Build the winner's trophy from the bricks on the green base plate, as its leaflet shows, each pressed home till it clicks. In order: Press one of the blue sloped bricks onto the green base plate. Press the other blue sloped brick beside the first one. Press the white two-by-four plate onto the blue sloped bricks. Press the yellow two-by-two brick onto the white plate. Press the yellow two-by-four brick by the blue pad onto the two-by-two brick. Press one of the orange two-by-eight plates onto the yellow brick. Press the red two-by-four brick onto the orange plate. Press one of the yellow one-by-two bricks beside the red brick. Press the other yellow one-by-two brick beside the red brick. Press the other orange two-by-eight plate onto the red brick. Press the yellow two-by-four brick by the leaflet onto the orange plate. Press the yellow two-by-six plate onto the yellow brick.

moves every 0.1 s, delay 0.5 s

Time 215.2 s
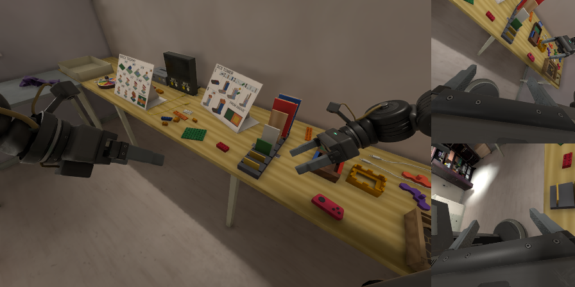C543 R556592328420560499529540587110e652569283 L465569308554574540584459463110e390480246

hold
R500497500 L500497500
R500491500e500491500 L500491500e500491500
R500483500e500482500 L500483500e500482501
R500476500e500477500 L500476500e500477499
R500474499e499478501 L500474499e500478496
R500475499e500479501 L500475499e499479496
R500478500e500479501 L500478500e500479499
R500481500e500480500 L500481500e500479501
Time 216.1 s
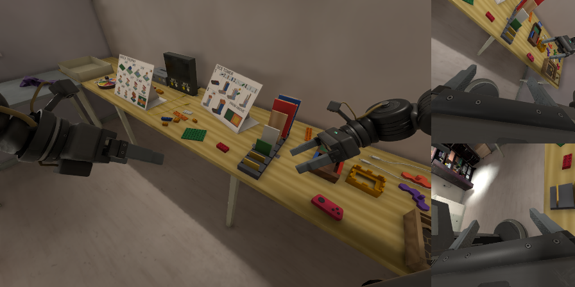C543 R556591328420560499529540587110e652568283 L465568308554574540584459463110e390480245

R500481500e500480500 L500481500e500480501
R499483500e500480499 L500483500e500481503
R500490500e501484498 L499490500e500485506
L499497500
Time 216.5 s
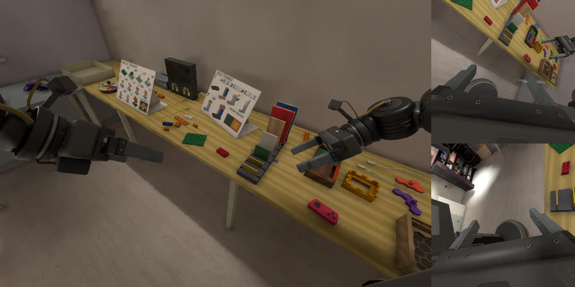C542 R557590328420560499529540587110e652569284 L465567308554574540584459463110e390480244

R500500500
hold
hold
R501499500500501500474
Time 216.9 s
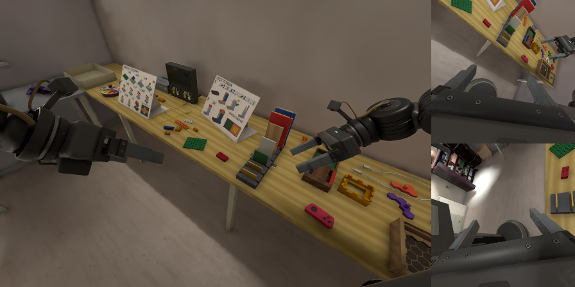C542 R556591328420560499529540587110e652569284 L465568308554574540584459463110e390480245

R505499504501503499500
R510500508502506498500
R514500511503511498500
R517500513503514497500
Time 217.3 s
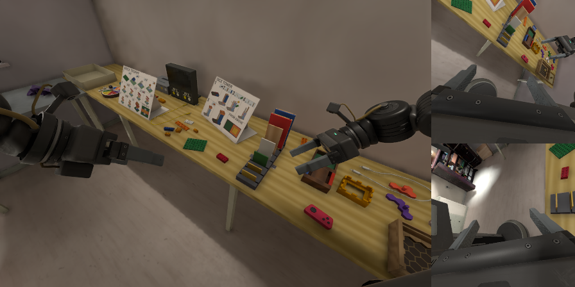C543 R556592328420560499529540587110e652568283 L465569308554574540584459463110e390480246

R518500513504516496500
R519501514504518495500
R520501515504519495500
R520501515504518495500
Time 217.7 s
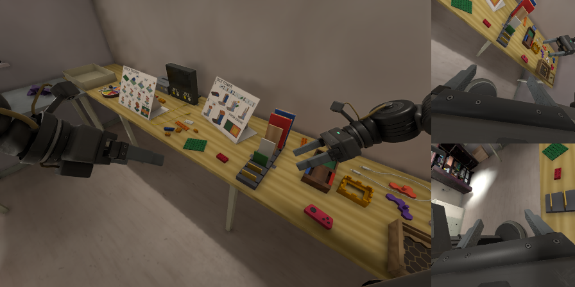C543 R559592330421562505535538586084e653567281 L465569308554574540584459463110e390480246

R520501515504518495500
R521501515503518495500
R522502515503518495500
R522502515503518494500
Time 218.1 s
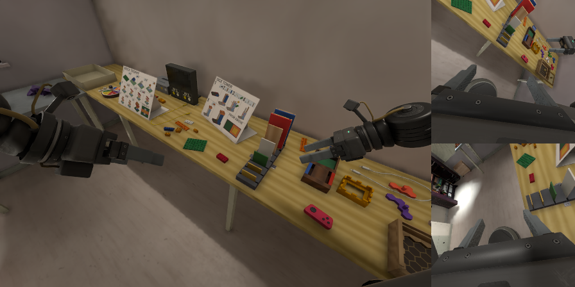C542 R567593336429565527557531576084e657559272 L465569308554574540584459463110e390480246

R521503514502518494500
R522503514502518494500
R523503514502518494500
R523503514502518494500
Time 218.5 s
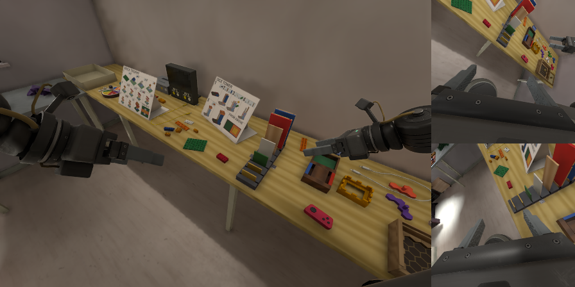C543 R576593343444568547577522559084e658553266 L465569308554574540584459463110e390480246

R524504513502518494500
R523504512501518494500e491517529
R518503510501514495500e492504522
R513501508501510496500e495492515
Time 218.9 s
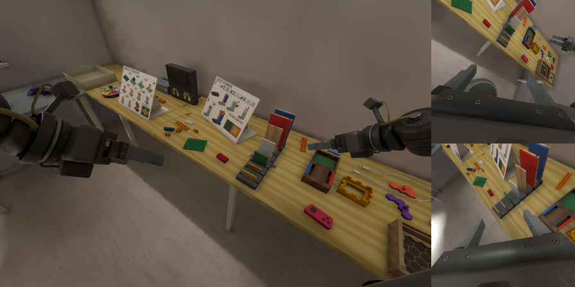C543 R585594349464570561592514538084e658555268 L465569308554574540584459463110e390480246

R511502506500508496500e497486509 Le500500501
R510501505500507497500e497485507 Le500499500
R509500504500506498500e498486505 Le500499500
R507500503500505499500e498491503
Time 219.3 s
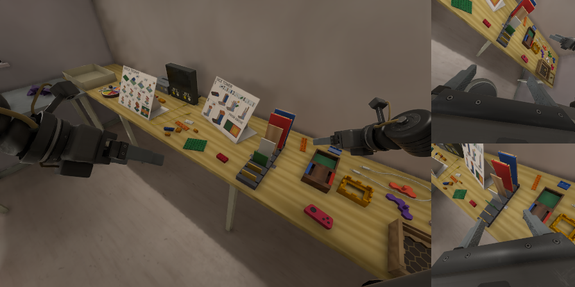C543 R595596354486571570599506514084e655562277 L465569308554574540584459463110e390480246

hold
hold
hold
B504500499
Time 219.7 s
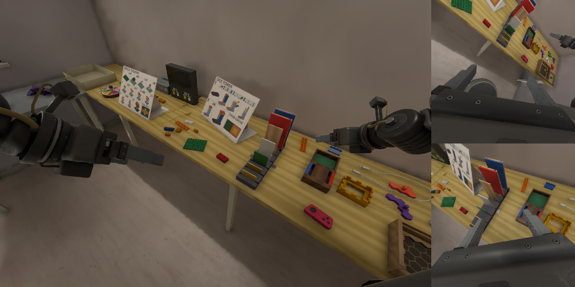C542 R599596357497571571600501502084e654558282 L465569308554574540584459463110e390480246

B513500497
B526500495
R500502504 B538500492
B549500490
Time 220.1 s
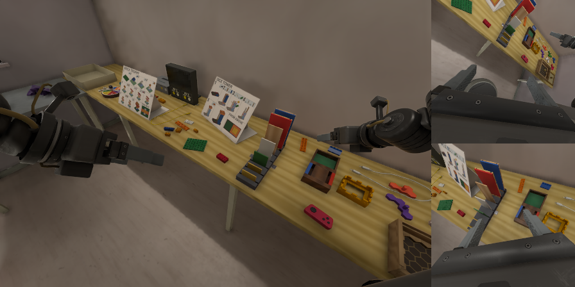C543 R601596357500570571600500499084e653556282 L465569308554574540584459463110e390480246

B557499488
B561499488
B563499488
B563499489
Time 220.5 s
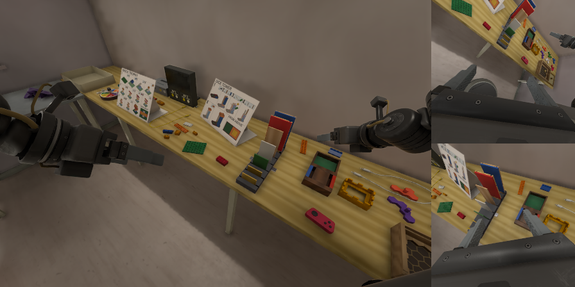C542 R601596358500570571600501499084e653556283 L465569309554574541584460463110e390480245

B557499489
B551500491
B542500493
B531500494
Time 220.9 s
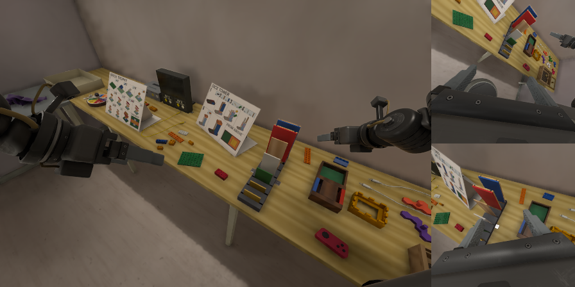C543 R601596357500571571600500499084e654556279 L465569308554574540584459463110e391480242

B518500495
hold
hold
hold
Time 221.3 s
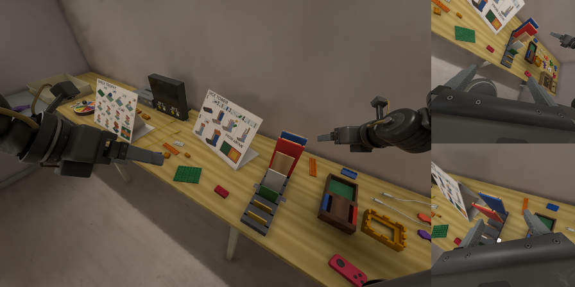C543 R601597357500571571600500499084e654555279 L465569308554574540583459463110e391480242

hold
hold
R510501505499502500500
R522500506498505500500
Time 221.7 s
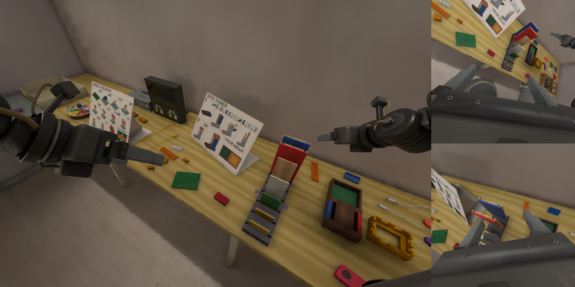C543 R601597357500571571600500499084e653555281 L465569308554574540583459463110e390480245

R535500507498508500500
R543500510497511500500
R550501513496514501500
R553503514495516501500
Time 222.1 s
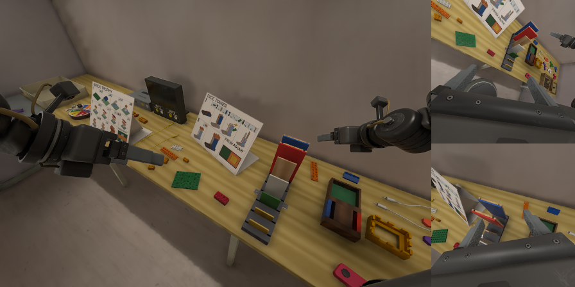C543 R601596357500571571600500499084e653556282 L465569308554574540584459463110e390480245

R555506514495516501500
R554509513495515500500
R554514513496515501500
R552519512497514501500
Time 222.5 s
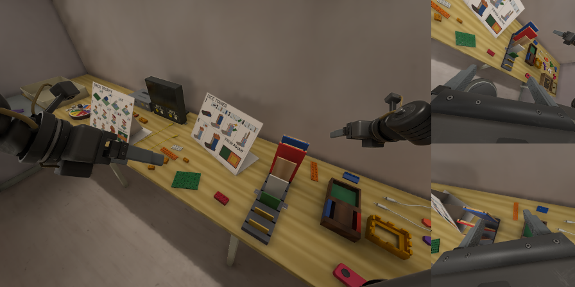C542 R616596362509574567599500486084e655556278 L465569308554574540584459463110e390480246

R548526512497513501500
R542533511497511501500
R535541509497510501500
R529546507498508500500e498506508
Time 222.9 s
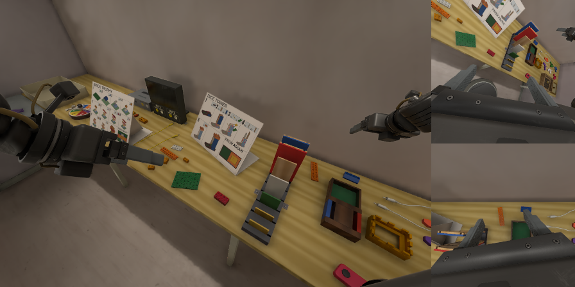C543 R639600367522579558593500464084e655556277 L465569308554574540584459463110e390480246

R523550506499507500500e497507508
R517551505500505501500
R512554503499504501500
R509555502499503500500
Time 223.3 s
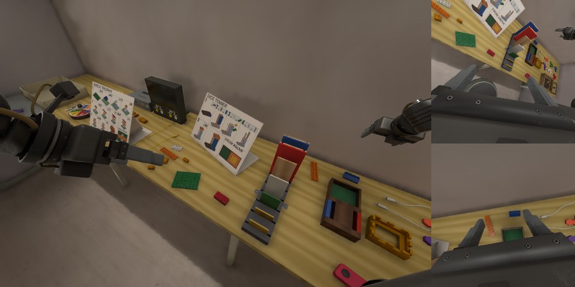C543 R659612372529582549586500449084e654558279 L465569308554574540584459463110e390480246

R505555501500502500500
R503555500500502500500
R500550500
R499542501
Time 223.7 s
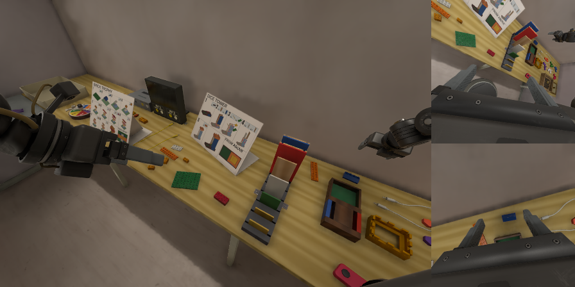C543 R668633374533583544580500441084e653562283 L465569308554574540584459463110e390480246

R499531500
R499520500
R499510500
hold
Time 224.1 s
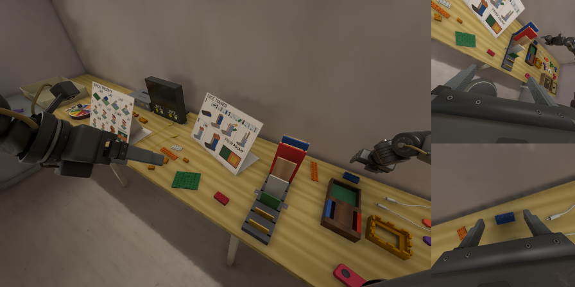C543 R671655374534584542578499438084e650569288 L465569308554574540584459463110e390480246

hold
hold
hold
R501505501500499501500
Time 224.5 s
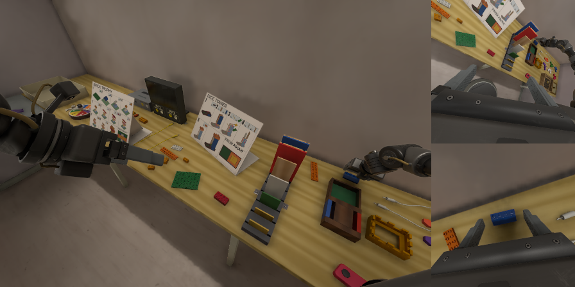C543 R671667375534584542578500438084e647576291 L465569308554574540584459463110e390480246

R502510502500498501500
R503514504
R503515505
R502513504
R502509503
R501505501
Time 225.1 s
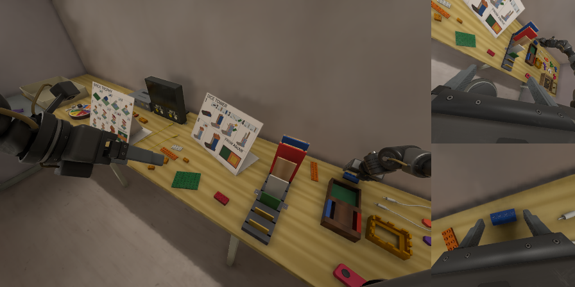C543 R671668375534584543578500438084e647576292 L465569308554574540584459463110e390480246

R501503499
hold
hold
R499500501500500500460
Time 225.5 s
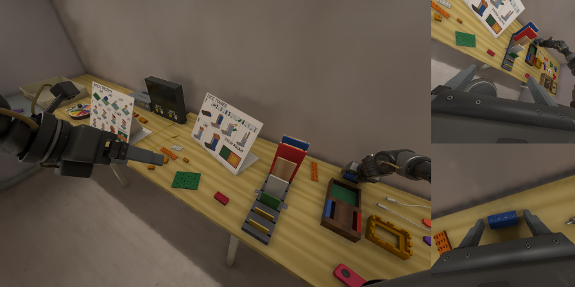C543 R672674376533584543579500439084e644580295 L465569308554574540584459463110e390480246

R499499501500500500460
R499499500500500500460e500497502
R500499499500500500460e500497502
R500500500500500500490
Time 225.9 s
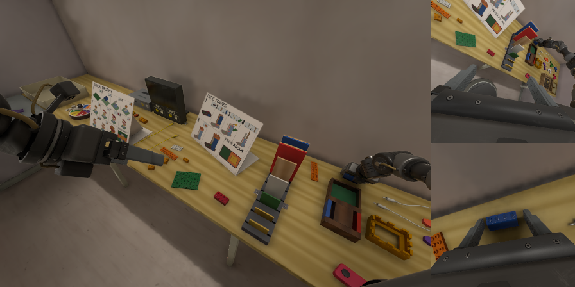C543 R673676377533584543579500439084e643582296 L465569308554574540584459463110e390480246

R500500500500500500490
R500500500500500500490
hold
hold
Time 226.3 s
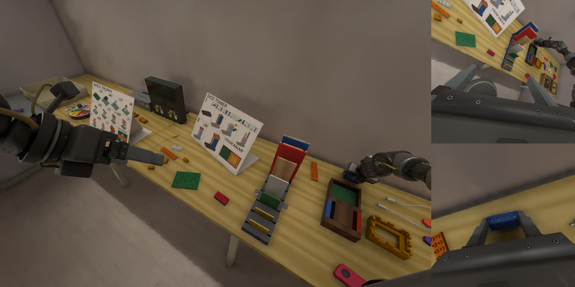C543 R673676377533584543579500439062e643581296 L465569308554574540584459463110e390480246

hold
hold
R500490500
R500479500
